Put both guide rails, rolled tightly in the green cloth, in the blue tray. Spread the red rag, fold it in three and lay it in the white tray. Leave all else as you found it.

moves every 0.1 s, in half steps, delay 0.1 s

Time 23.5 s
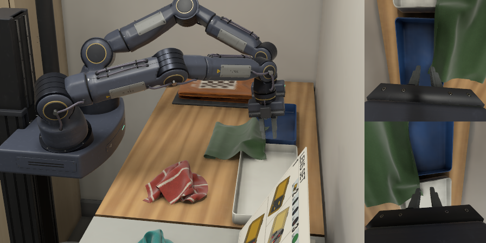C524 R567709668513599498597487480024e487638639 L574709708513599497403513520024e500621740

hold
hold
R484474501 L485474499
R463454507499500502510 L465454503500500500510
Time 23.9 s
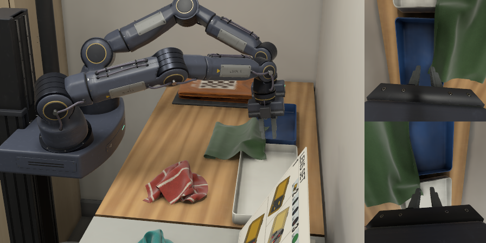C524 R566709668513599498597487480024e487637639 L574709708513599497403513520024e500621740

R431458516500500504500e483428465 L429458506500500504500e467448528
R400484524502500510519 L399484508502500510519e462450533
R387500529503500512500 L386498508503500512500
R384504529502500514528 L380504510503500512514
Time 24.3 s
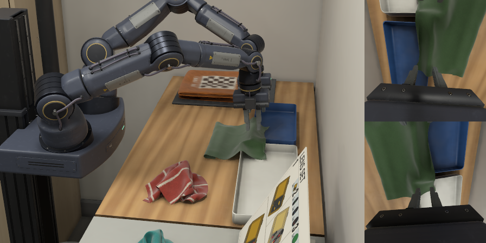C524 R551703672509600498597491480030e484623633 L558703709509600498403509520043e494611746

R383516529502500514500 L379516512503500512500
R388528527501500512504 L387528511503500512504
R412540518501500507500 L412538509
R441542512 L441542508
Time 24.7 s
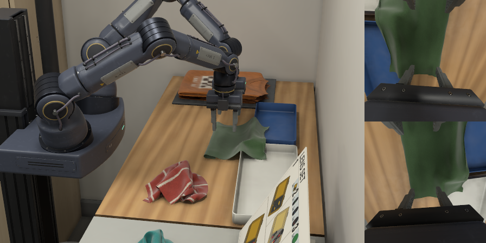C524 R529707678501600499598499480055e479613629 L535707712501600500402501521055e486602750

R469528505 L469528505
L487510500
hold
hold
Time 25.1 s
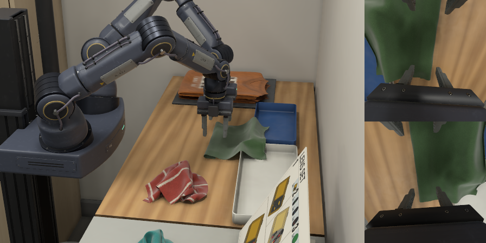C524 R523712680500600499598500480055e478612630 L530712713501600500402501520055e485601751

hold
hold
R499500497
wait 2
R498498499
hold
R498500499 L498502499
R496516500 L496518498
R492532498 L495534497
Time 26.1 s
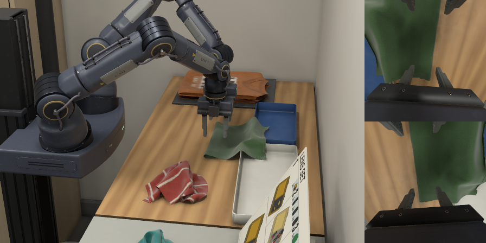C524 R523713679500600499598500480055e478613630 L530713713501600500402501520055e485601751

R492540498 L495540497
R495538497 L495538497
R496534498 L496534498
R498532499 L496532498
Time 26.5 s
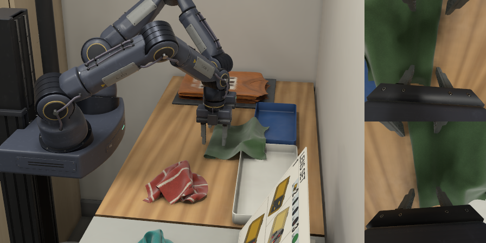C524 R522721679500600499598500480055e480616631 L529721712501600500402501520055e489605749

R498518499 L498518499
R498506499 L498506499
hold
R498498499500500500460 L498498499500500500460
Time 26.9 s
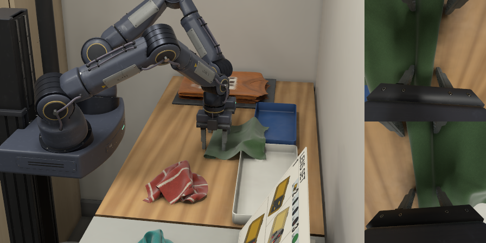C524 R522724679500600499598500480055e481618632 L529724712501600500402501520055e491607748

R498498499500500500460 L498498499500500500460
R498498499500500500460 L498498499500500500460
hold
R498498499500500500460
R496498498500500500490 L498498499500500500460
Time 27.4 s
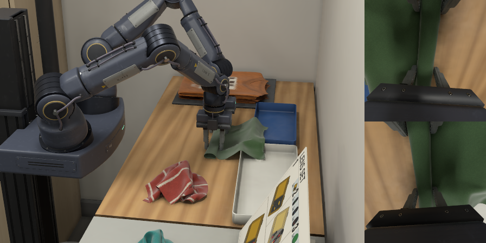C524 R523724679500600499598500480033e481618632 L529724713501600500402501521038e491607749

R498498499501500498490 L498498499500500500490
R499500497501500498490 L496498498500500500490
R499500497500502500490 L498498499500500500490
hold
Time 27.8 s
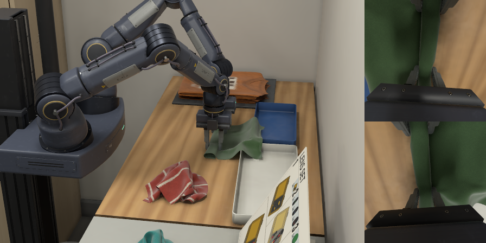C524 R522724679500600500598500480032e481618632 L529724712501600500402501520032e491607749

hold
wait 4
R494472499 L493472501
R487442500 L486442502
R471410504e472446480 L471410504
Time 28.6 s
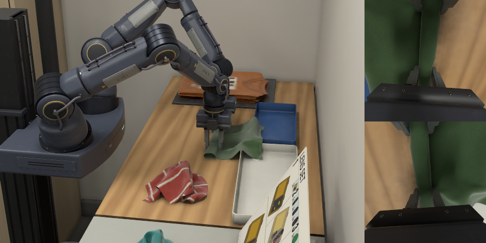C524 R522723679500600499598500479032e481618632 L529723713500600500402500520032e490607749

R455402505 L453400506
R438402509500500500500 L436402510
R422412512 L421410513
R414418513 L411416515
